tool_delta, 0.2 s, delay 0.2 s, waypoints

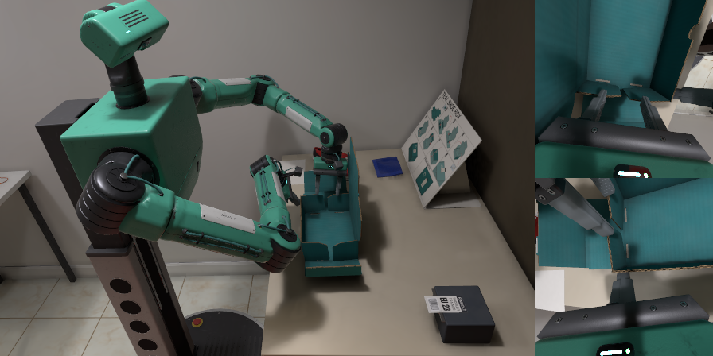R 1 871 1149, 46 86 22, 5 22 -97, 0. L 110 844 1158, -14 98 -11, -99 -14 7, 59. Base. Camera 940, -7 55 83, 99 12 0

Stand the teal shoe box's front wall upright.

R501500501500500500501 L499503510516489500499 B500500500
